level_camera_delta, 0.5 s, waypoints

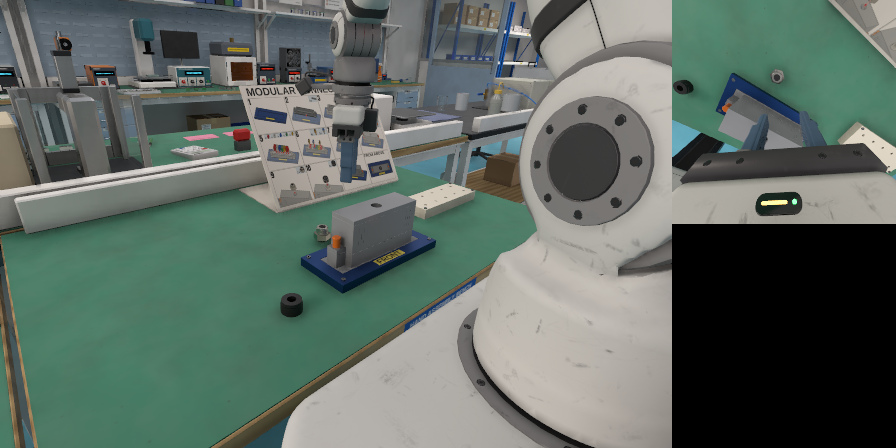R 31 201 665, 0 100 0, 18 0 98, 45. Base. Camera 346, 2 42 91, 100 -4 0

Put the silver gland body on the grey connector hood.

R454536497500540501500 B500500500
